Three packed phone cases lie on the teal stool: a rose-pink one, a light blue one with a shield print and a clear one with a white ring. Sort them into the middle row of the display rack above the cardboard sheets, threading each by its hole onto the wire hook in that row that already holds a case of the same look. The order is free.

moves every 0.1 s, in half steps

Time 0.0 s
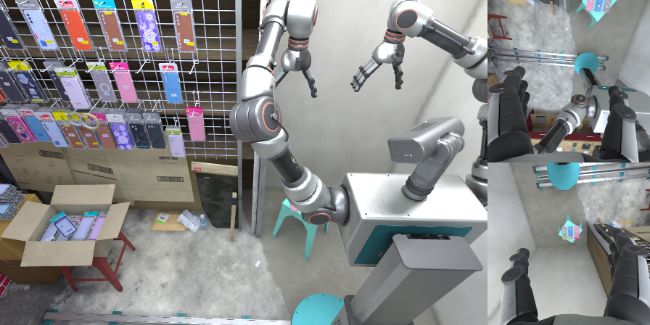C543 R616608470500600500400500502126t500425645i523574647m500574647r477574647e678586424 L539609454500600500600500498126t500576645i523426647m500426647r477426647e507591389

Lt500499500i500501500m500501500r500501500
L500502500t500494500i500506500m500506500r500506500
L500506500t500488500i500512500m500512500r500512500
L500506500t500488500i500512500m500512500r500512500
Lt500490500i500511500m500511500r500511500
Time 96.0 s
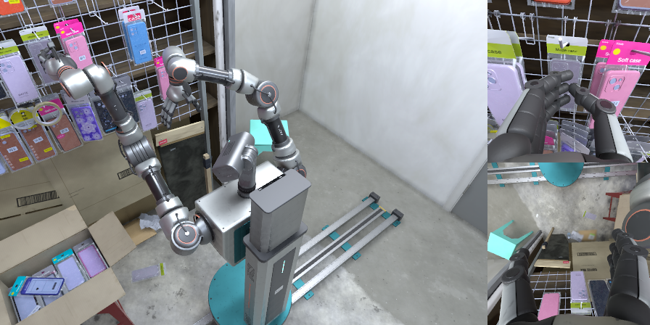C543 R446688522500600500422500438126t500425645i523574647m500574647r477574647e523667527 L340630524435500576576500565000t500508645i523497646m500494648r477497646e408708490

hold
hold
hold
hold
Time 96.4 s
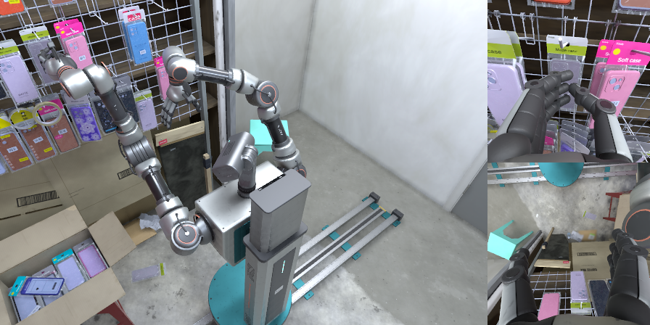C543 R446688522500600500422500438126t500425645i523574647m500574647r477574647e523667527 L340630524435500576576500565000t500508645i523497646m500494648r477497646e408708490

Lm500503498
hold
Lt500498499
hold
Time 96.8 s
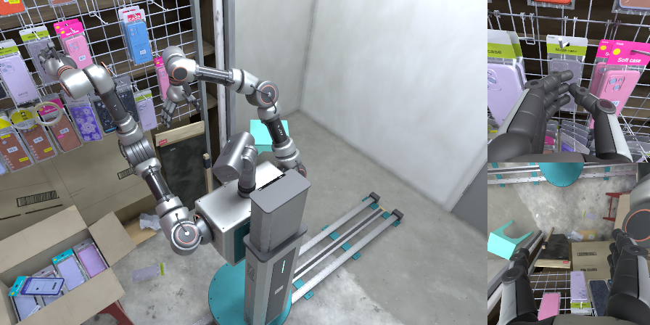C543 R446688522500600500422500438126t500425645i523574647m500574647r477574647e523667527 L340630524435500576576500565000t500508645i523497646m500494647r477497646e408708490

hold
hold
hold
hold
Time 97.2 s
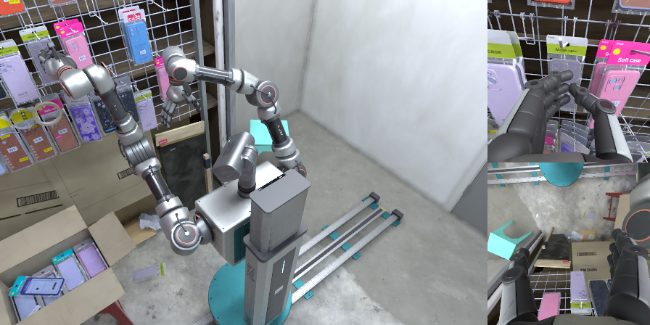C543 R446688522500600500422500438126t500425645i523574647m500574647r477574647e523667527 L340630524435500576576500565000t500508645i523497646m500494647r477497646e408708490

hold
L509500487m500503499
L521502473t500504500i500494501m500497500r500494501
L539506460t500516501i500485501m500487501r500481502
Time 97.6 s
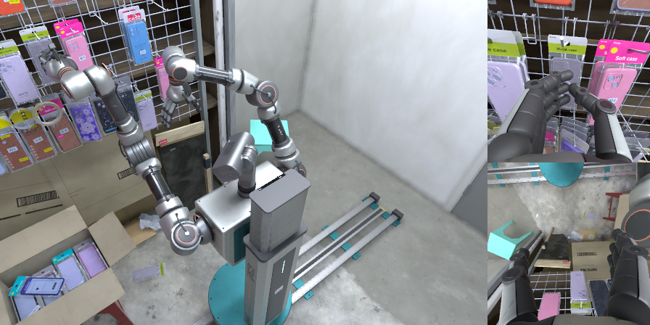C543 R446688522500600500422500438126t500425645i523574647m500574647r477574647e523667527 L342631521435500576576500565000t500509645i523497646m500493647r477497646e408709491

L555514457502502501500t500504501i500492501m500498500r500495501
L566524474504504502500t500504500i500493500m500495499r500494500
L571536495503504504500t500505499i500492500m500493499r500494499
L569540512503504504500t500511499i500487499m500487499r500487499
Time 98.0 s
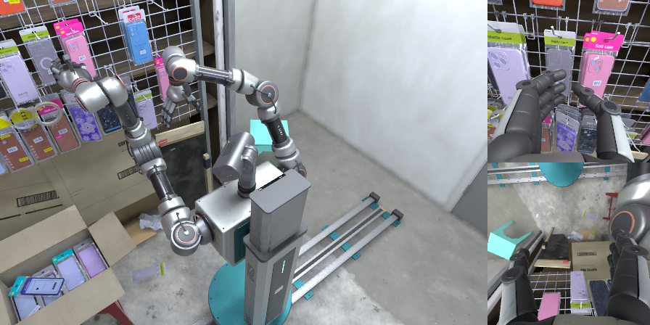C543 R446688522500600500422500438126t500425645i523574647m500574647r477574647e523667527 L356636515437496578578500563012t500516645i523486647m500486647r477487647e413715497

L560538518504506502500t500517500i500484500m500484500r500484500
L545528517504504502500t500519500i500482500m500482500r500482500
L528518511502502501500t500520500i500481500m500480500r500480500e505528512
L513510505t500520500i500480500m500480500r500480500e492518502
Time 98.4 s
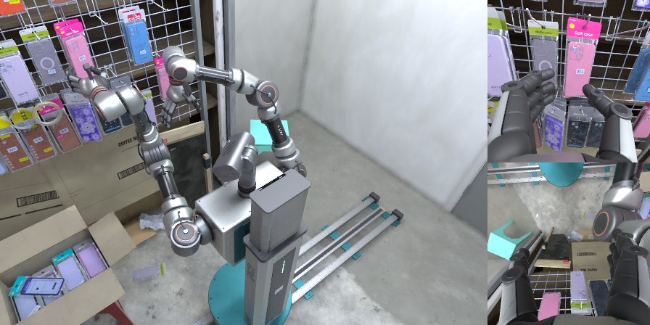C543 R447688522500600500422500438126t500425645i523574647m500574647r477574647e523667527 L367642518439493579579500561050t500534645i523467647m500467647r477467647e418723502

L504504502500502500500t500521500i500480500m500480500r500480500
Lt500517500i500484500m500484500r500484500
hold
hold
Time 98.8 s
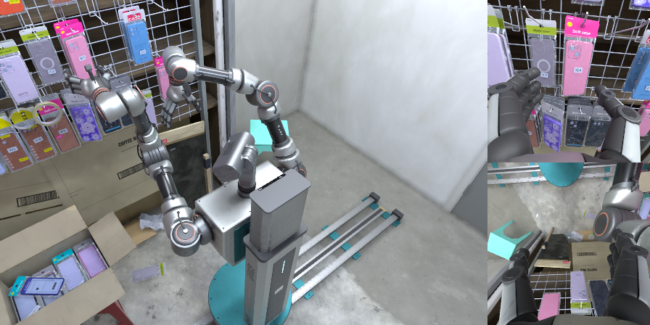C543 R447688522500600500422500438126t500425645i523574647m500574647r477574647e523666528 L367642519440493579580500560090t500554646i523447647m500446647r477446647e418724502

hold
hold
Li500499500 B500499500
B500490500
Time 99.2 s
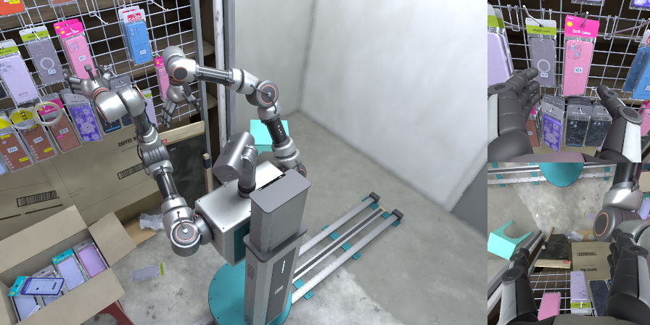C543 R447688522500600500422500438126t500425645i523574647m500574647r477574647e524666528 L367642519440493580580500560094t500556645i523445647m500445647r477445647e418724502

B499476500
B499462500
B499456499
B499459499
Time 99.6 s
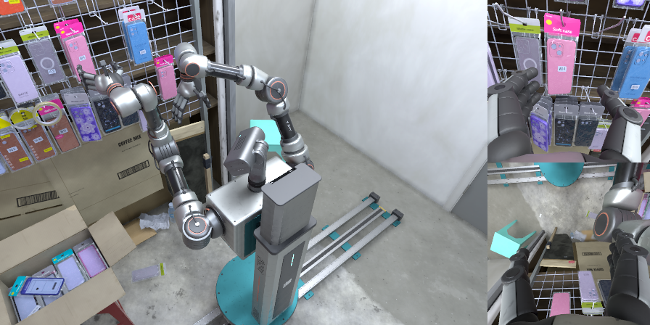C543 R458688531500600500422500438126t500425645i523574647m500574647r477574647e535666536 L379642528440493580580500560094t500556645i523445647m500445647r477445647e429724511

B499472500
hold
hold
hold
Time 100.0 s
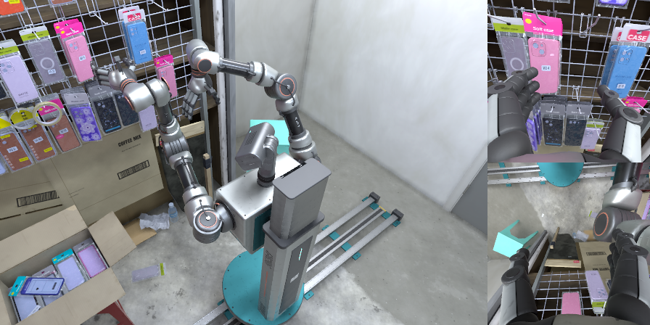C543 R464688535500600500422500438126t500425645i523574647m500574647r477574647e541666541 L385642532440493579580500561094t500556645i523445647m500445647r477445647e435724515

hold
hold
hold
hold
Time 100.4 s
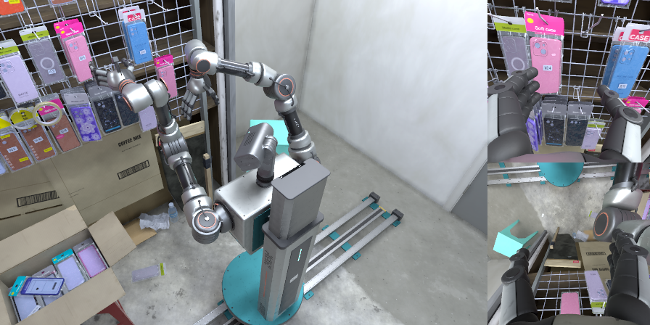C543 R464688535500600500422500438126t500425645i523574647m500574647r477574647e541666540 L385642532440493580580500560094t500556645i523445647m500445647r477445647e435724515

hold
hold
hold
L502522501e488522501
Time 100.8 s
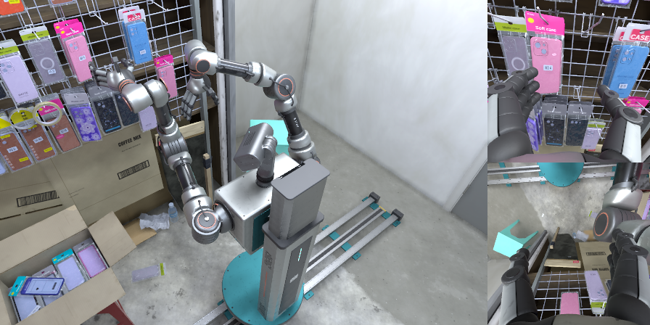C543 R464688535500600500422500438126t500425645i523574647m500574647r477574647e541666540 L385642532440493580580500560094t500556645i523445647m500445647r477445647e435724515

L501550503498500499500e480546503
L501578507496500498500e490566510
L504596509496500495500e501582516
L507604508496500495500e489596508
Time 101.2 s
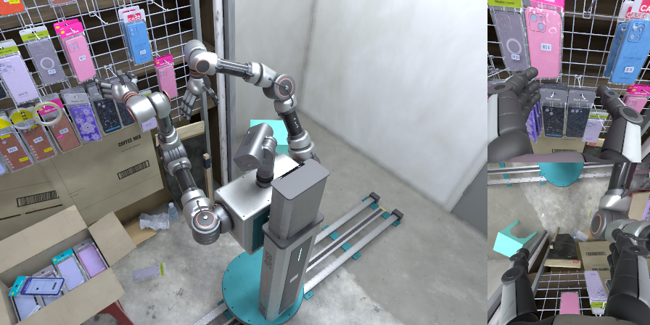C543 R464688535500600500422500438126t500425645i523574647m500574647r477574647e541667540 L385655532440495579580500561094t500556645i523445647m500445647r477445647e433738518

L507606508495500497500e492600502
L503610506493500496500e500600500
L502610508494502494500e492604489
L505608507494502494500e499602486
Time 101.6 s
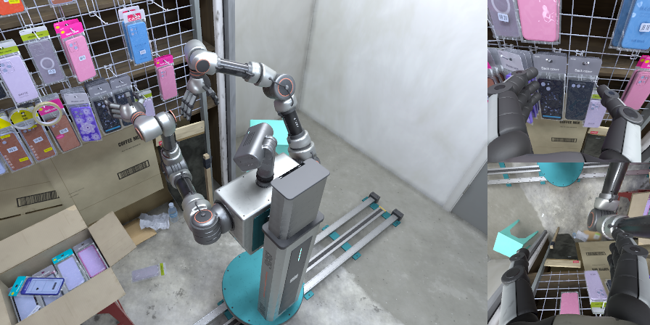C543 R464688535500600500422500438126t500425645i523574647m500574647r477574647e541666540 L386682534439500579579500561094t500556645i523445647m500445647r477445647e431761517

L505608507491502495500e514594487
L502608508489502492500e517588484
L500608509489502492500e500592466
L500608509487504491500e501590464
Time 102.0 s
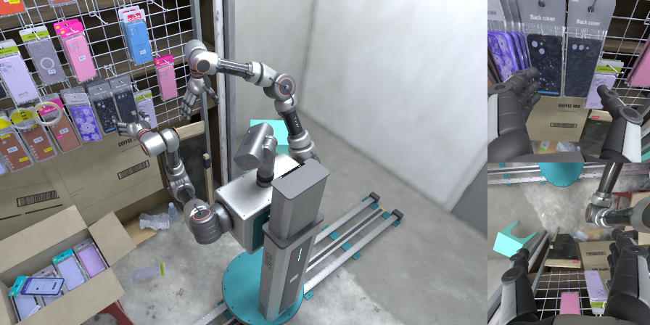C543 R464688535500600500422500438126t500425645i523574647m500574647r477574647e541666540 L387706536440508580580500560094t500556645i523445647m500445647r477445647e433782512

L499608506485504490500e518580471
L499606506485504490500e527572474
L498606508483504489500e530566473
L498608508482506488500e529564470
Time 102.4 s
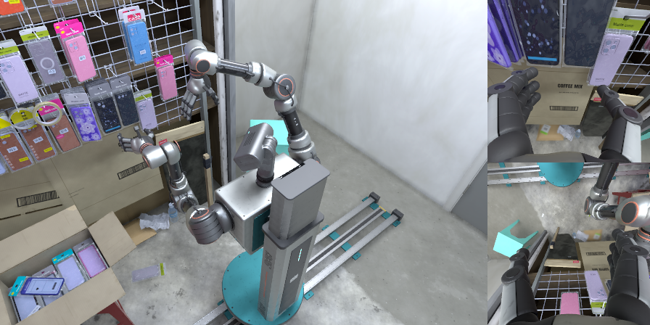C543 R464688535500600500422500438126t500425645i523574647m500574647r477574647e541666540 L387731538444521580582501557094t500556645i523445647m500445647r477445647e438799505

L498608508482506488500e529560468
L496606507482508488500e527554467
L496606507480508487500e525548466
L498608508478508486500e523544465
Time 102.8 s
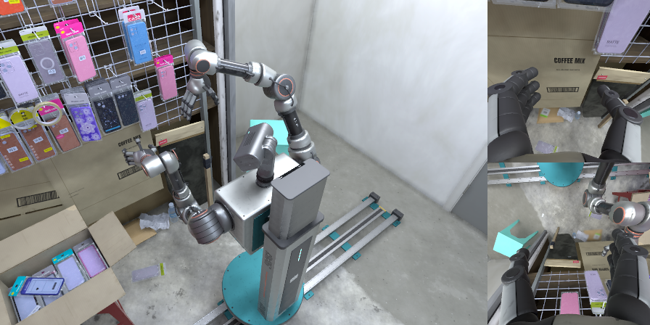C543 R464688535500600500422500438126t500425645i523574647m500574647r477574647e541666540 L387755539451537579585501553094t500556645i523445647m500445647r477445647e445812498

L498608508476510485500
L499606506475514487500
L500606504474516489500
L501606503474518489500
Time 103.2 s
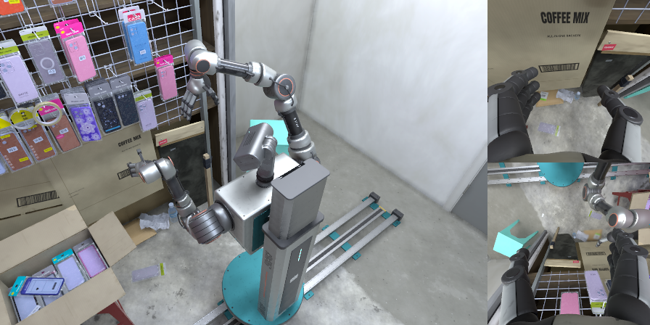C543 R464688535500600500422500438126t500425645i523574647m500574647r477574647e541666540 L387779541463556574590501544094t500556645i523445647m500445647r477445647e449821490

L499606502472520489500
L502600501472522489500
L504596497473524490500e490522463
L505590496474526493500
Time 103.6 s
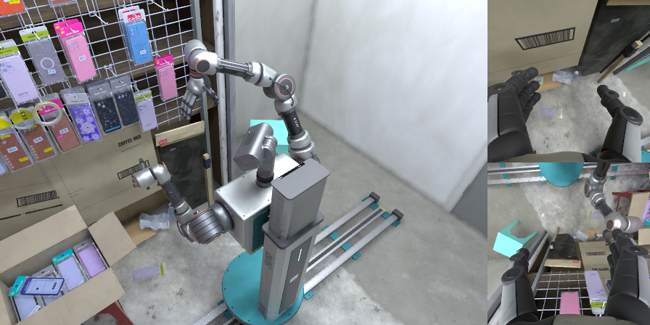C543 R464688535500600500422500438126t500425645i523574647m500574647r477574647e541666540 L388802541480573566596502528094t500556645i523445647m500445647r477445647e449826482

L505586496475528496500
L505582496477530497500
L507576495479530498500
L508570493480530499500
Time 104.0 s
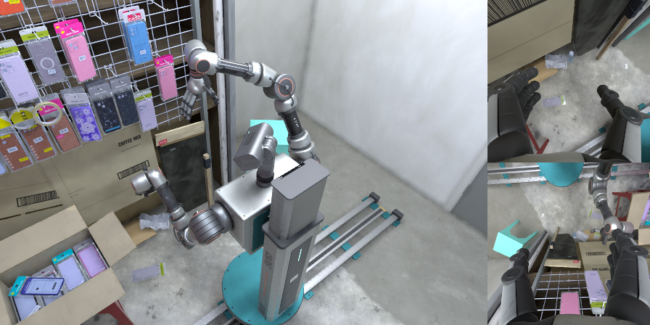C543 R464688535500600500422500438126t500425645i523574647m500574647r477574647e541666540 L389819540494583556600502508094t500556645i523445647m500445647r477445647e446829475

L508564493484532501500
L506558492485534503500
L508556493485534503500e475506466
L509554491485532503500e462504453
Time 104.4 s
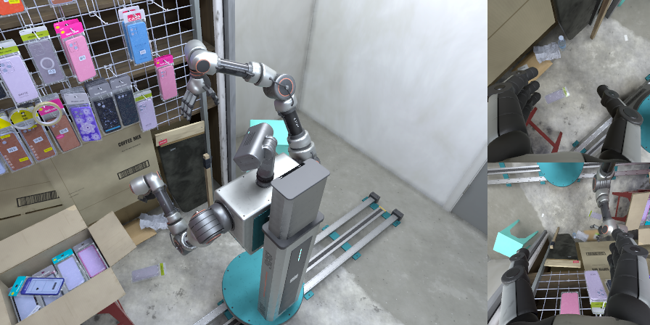C543 R464688535500600500422500438126t500425645i523574647m500574647r477574647e541666540 L391835538507590543598503479094t500556645i523445647m500445647r477445647e442831469

L507552490487532502500e450500440
L506552492489534503500e444496439
L508554493489536503500e443490440
L509554491489536503500e443484445
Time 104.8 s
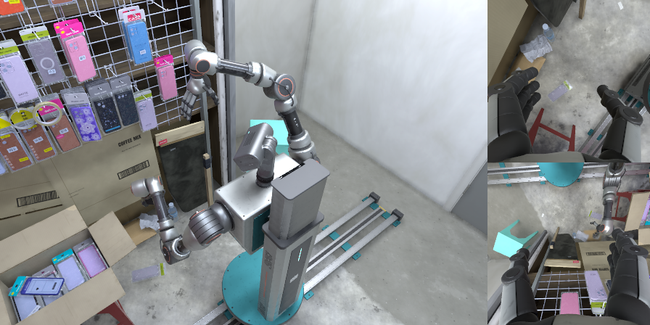C543 R464688535500600500422500438126t500425645i523574647m500574647r477574647e541666540 L393847536514594531589502454094t500556645i523445647m500445647r477445647e430830456

L509550491491536504500e443478449
L506550492494536503500e453478461
L506548492494536503500e471486478
L506548494495536504500
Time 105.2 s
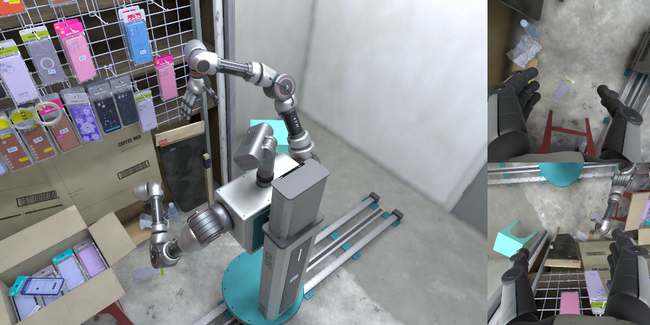C543 R464688535500600500422500438126t500425645i523574647m500574647r477574647e541666540 L395858533518596520573501432094t500556645i523445647m500445647r477445647e420826448

L506548494495536504500
L506546492495534504500
L506542494498532504500
L505532496498524504500
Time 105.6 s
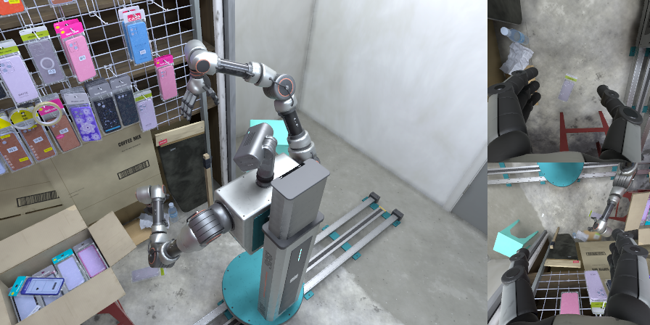C543 R464688535500600500422500438126t500425645i523574647m500574647r477574647e541667540 L396868532519597512552500415094t500556645i523445647m500445647r477445647e418825447

L504520497498516504500
L501510498499508502500
hold
hold
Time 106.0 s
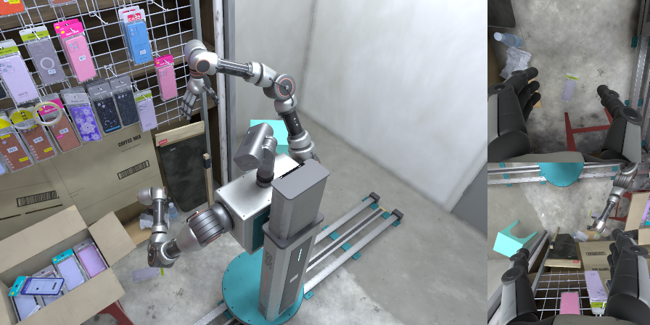C543 R464688535500600500422500438126t500425645i523574647m500574647r477574647e541667540 L397871531518598510546500411094t500556645i523445647m500445647r477445647e418824447

L500500500500500500500
hold
R500504500 L500504500
R500512500e500510500 L500510500e500510500
R500520500e498522499 L502520501e500522500
R500528500e498530499 L500528500e500530500
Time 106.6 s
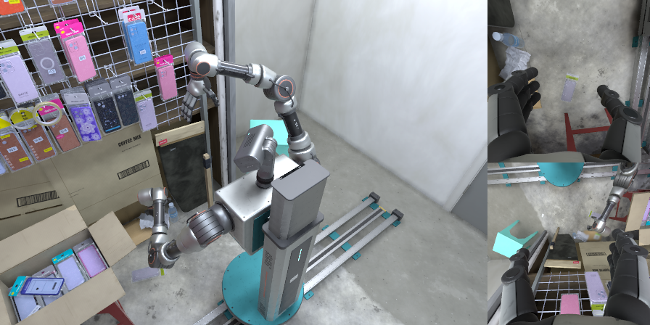C543 R464690535500600500422500438126t500425645i523574647m500574647r477574647e541669540 L397873531518598509546500411094t500556645i523445647m500445647r477445647e418827447

R500534500e500536500 L500534500e500536500
R500542500e500540500 L500542500e500540500
R500548500e503542504 L500548500e500542500
R500552500e503542506 L500552500e503542499
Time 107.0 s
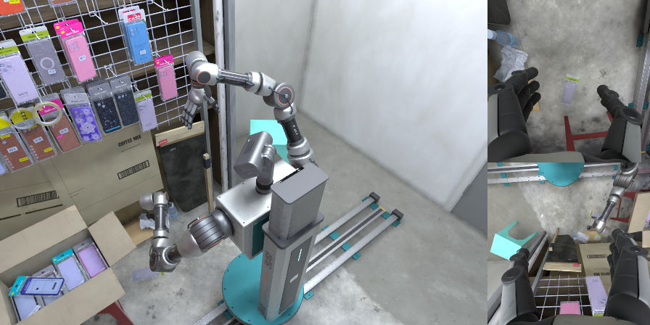C543 R464699535500600500422500438126t500425645i523574647m500574647r477574647e541677541 L397882531518598509546500411094t500556645i523445647m500445647r477445647e418835447

R500546500e501540503 L500546500e501542498
R500542500e500540500 L500542500e500540500
R500540500e500540500 L500540500e500540500
R500538500e498540499 L500538500e500540500
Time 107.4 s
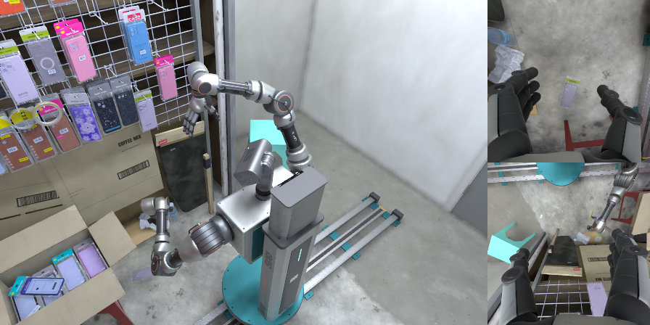C543 R464710535500600500422500438126t500425645i523574647m500574647r477574647e542686541 L397893531518598509546500411094t500556645i523445647m500445647r477445647e418844447

R500538500e500540500 L500538500e500540500
R500538500e498540499 L500538500e500540500
R500540500e500540500 L500540500e500540500
R500540500e500540500 L500540500e500540500
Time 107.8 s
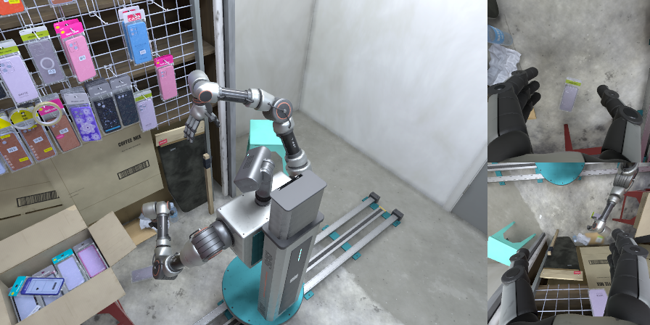C543 R464719535500600500422500438126t500425645i523574647m500574647r477574647e541695541 L397902531518598510546500411094t500556645i523445647m500445647r477445647e418853447

R500538500e498540499 L500538500e500540500
R500540500e500540500 L500540500e500540500
R500540500e500540500 L500540500e500540500
R500538500e500540500 L500538500e500540500
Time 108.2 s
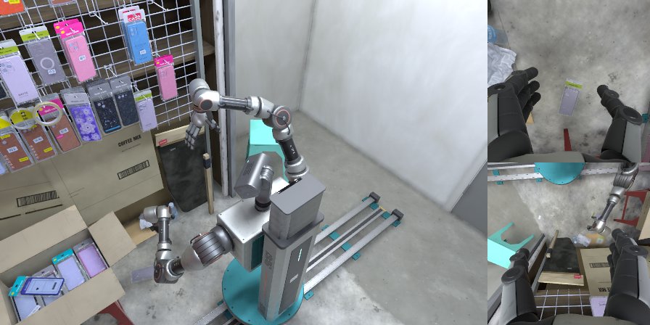C543 R464728535500600500422500438126t500425645i523574647m500574647r477574647e541704541 L397911531518598509546500411094t500556645i523445647m500445647r477445647e418862447

R500540500e500540500 L500540500e500540500
R500540500e500540500 L500540500e500540500
R500538500e499540497 L500538500e500540500
R500540500e500540500 L500540500e500540500
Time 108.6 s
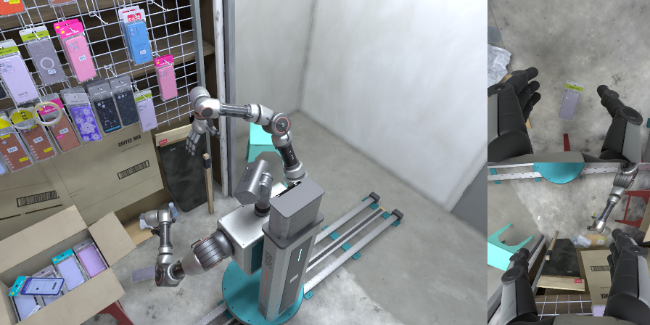C543 R464737535500600500422500438126t500425645i523574647m500574647r477574647e541713541 L397920531518598509546500411094t500556645i523445647m500445647r477445647e418871447

R500542500e500540500 L500542500e500540500
R500542500e500540500 L500542500e500540500
R500538500e500540500 L500540500e500540500
R500538500e498540499 L500538500e500540500
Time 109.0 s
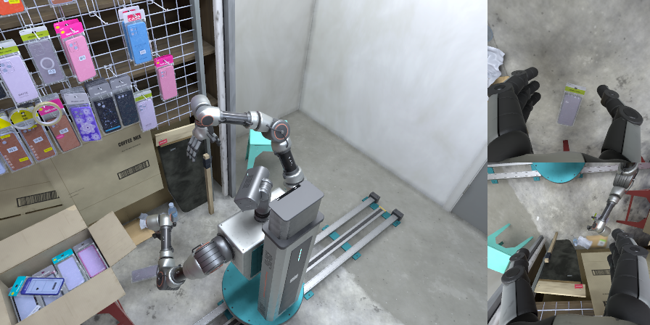C543 R464746535500600500422500438126t500425645i523574647m500574647r477574647e541722541 L397929531518598509546500411094t500556645i523445647m500445647r477445647e419880447

R500540500e498540499 L500538500e500540500
R500542500e500540500 L500540500e500540500
R500538500e500540500 L500538500e500540500
R500538500e500540500 L500538500e500540500
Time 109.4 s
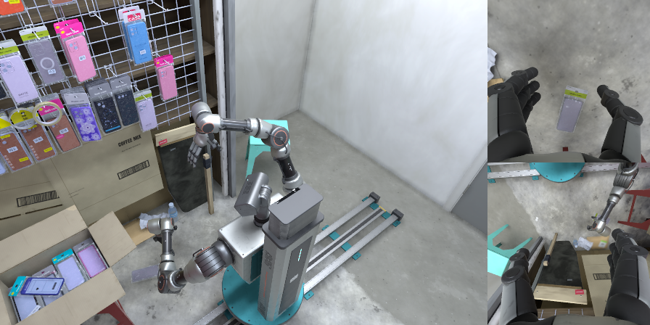C543 R464754535500600500422500438126t500425645i523574647m500574647r477574647e541731541 L397937531518598509546500411094t500556645i523445647m500445647r477445647e419889447

R500538500e498540499 L500540500e500540500
R500534500e497540496 L500536500e498540499
R500528500e495540493 L500528500e498538499
R501520498e496528495 L500518500e498526499
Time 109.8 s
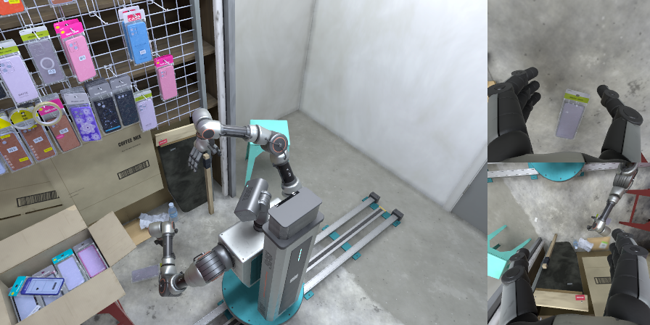C543 R464762535500600500422500438126t500425645i523574647m500574647r477574647e541740540 L397945531518598510546500411094t500556645i523445647m500445647r477445647e418898447

R500512500e498514499 L500510500e498512499
L500504500
hold
hold
hold
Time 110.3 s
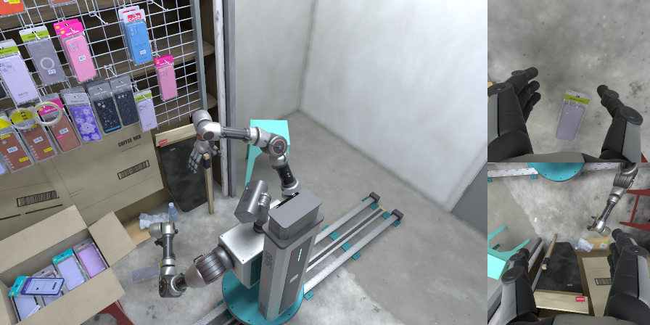C543 R464763535500600500422500438126t500425645i523574647m500574647r477574647e541741540 L397946531518598509546500411094t500556645i523445647m500445647r477445647e418899447

L485508490500502500500
L467516480499506502500
L448526470499508502500
L435532461499510502500
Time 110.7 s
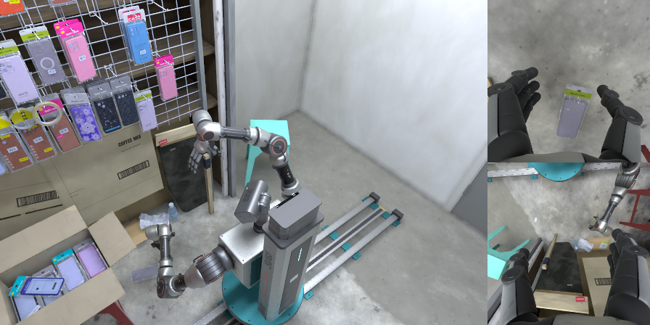C543 R464763535500600500422500438126t500425645i523574647m500574647r477574647e541741540 L390950527518598508542500409094t500556645i523445647m500445647r477445647e416898445

L428534457500510504500
L424536455500510504500
L423538452498512504500
L423536452497512505500
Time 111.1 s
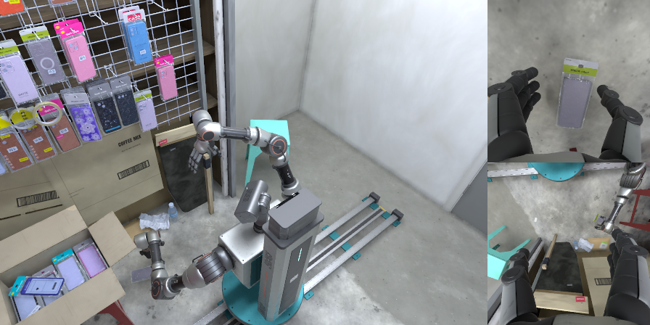C543 R464763535500600500422500438126t500425645i523574647m500574647r477574647e541741540 L376956519517598507536500407094t500556645i523445647m500445647r477445647e410894442

L428534457499510506500
L435532461500510504500
L449524468
L467516478499504502500
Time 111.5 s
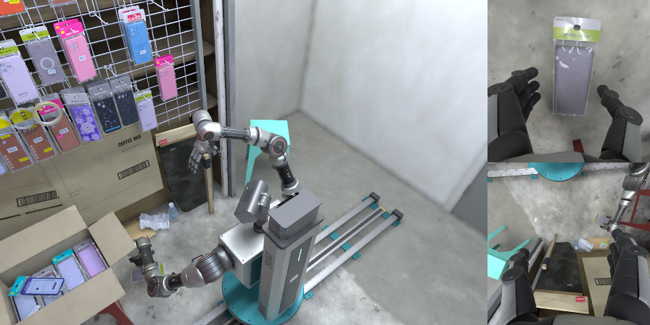C543 R464763535500600500422500438126t500425645i523574647m500574647r477574647e541741540 L359964508515599504528500404094t500556645i523445647m500445647r477445647e407890443

L484508492
hold
L500500500
hold
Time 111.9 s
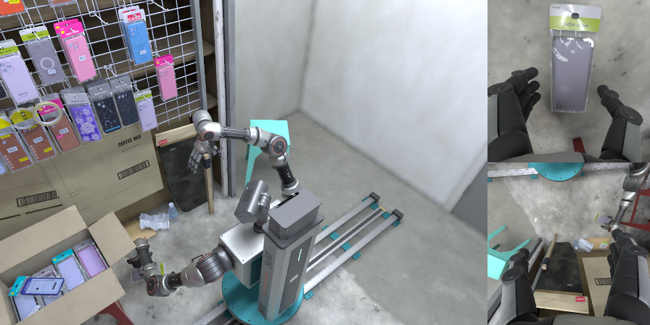C543 R464763535500600500422500438126t500425645i523574647m500574647r477574647e541741540 L357965507514599504527500404094t500556645i523445647m500445647r477445647e406889444

L500502500499500502500
L503508499498500508500
L505514498498500512500
L504518497496500516500
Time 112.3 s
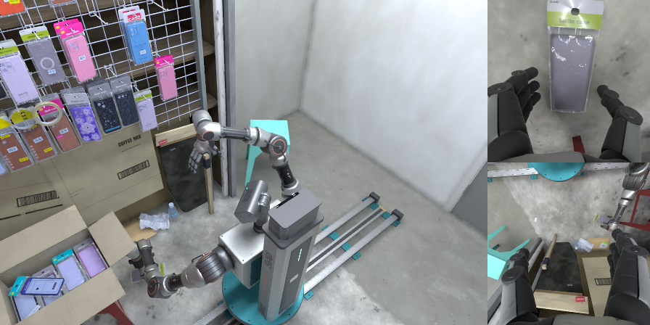C543 R464763535500600500422500438126t500425645i523574647m500574647r477574647e541741540 L358967507507600502527500404094t500556645i523445647m500445647r477445647e407891442

L504522497496500516500
L504522500496500512500
L503520499499500506500
L501520498500500504500
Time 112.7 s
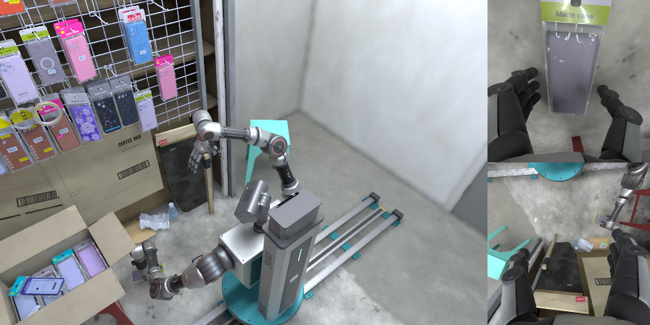C543 R464763535500600500422500438126t500425645i523574647m500574647r477574647e541741540 L358972507500600500527500404094t500556645i523445647m500445647r477445647e410893441

L501520498
L500518500
L500516500
L500510500
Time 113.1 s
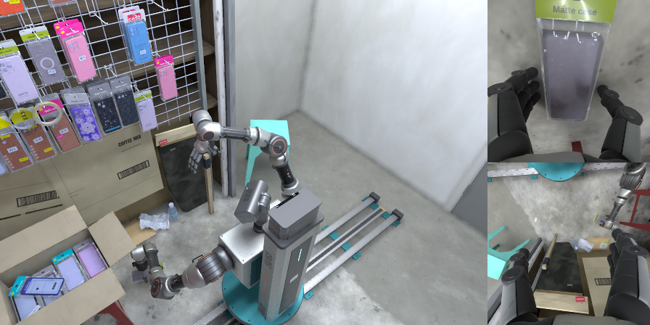C543 R464763535500600500422500438126t500425645i523574647m500574647r477574647e541741540 L358975507499600500527500404094t500556645i523445647m500445647r477445647e411894443

L500504500
hold
Lt500497500i500502500m500502500r500502500
Lt500495500i500505500m500505500r500504500
hold
Li500505500m500505500r500505500
Li500505500m500505500r500505500
Lt500497500i500505500m500505500r500505500
Lt500497500i500505500m500505500r500505500
Lt500496500i500506500m500505500r500505500
Lt500501500m500505500r500505500
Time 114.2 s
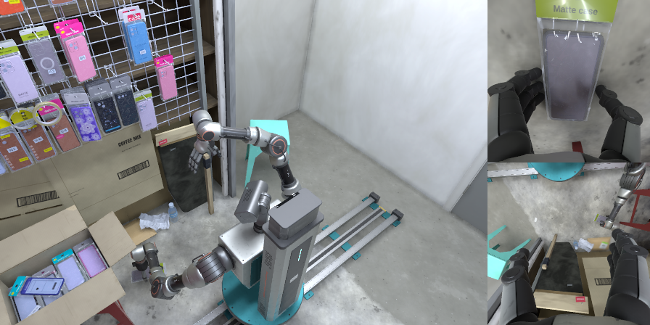C543 R464763535500600500422500438126t500425645i523574647m500574647r477574647e541741540 L358975507499600500527501404084t500553645i523451646m500452646r477452647e411894443

Lt500499500i500501500m500501500r500501500
Lt500495500i500502500m500502500r500501500
Lt500493500m500501500
Lt500492500i500503500m500503500r500502500
Lr500503500
hold
Li500504500m500504500
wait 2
L500494500
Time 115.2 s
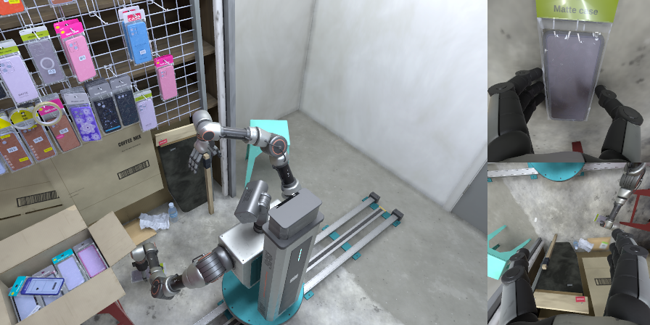C543 R464763535500600500422500438126t500425645i523574647m500574647r477574647e541741540 L358975507499600500527501404082t500552645i523452646m500453646r477453646e411894443

L500486500
L500480500i500504500m500504500r500504500
L502480501t500496500
L501480498i500503500m500502500r500503500
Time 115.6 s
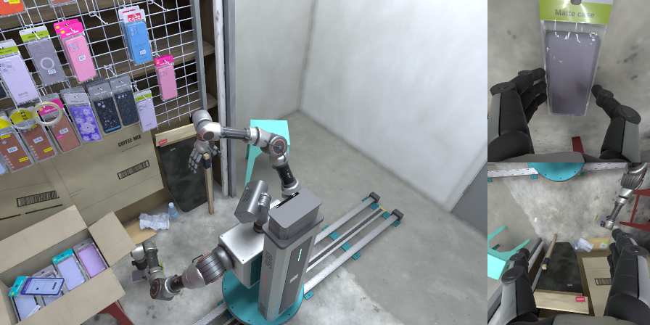C543 R464763535500600500422500438126t500425645i523574647m500574647r477574647e541741540 L358972507499600500527500404072t500547645i523456646m500457646r477457646e410893441

L500480500i500505500m500505500r500504500
L500486500t500496500i500505500m500505500r500505500
Lt500495500i500505500m500505500r500505500
Lt500495500i500505500m500505500r500505500
